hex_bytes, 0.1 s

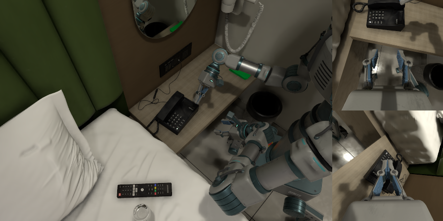R 116 946 661, -47 64 -61, -80 -60 -2, 0. L 216 970 533, -53 68 51, 61 -10 78, 50. Base. Camera 1106, -2 84 54, 100 3 0

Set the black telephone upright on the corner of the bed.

800800800800800800FFF8008008008008008007AB8217EC800
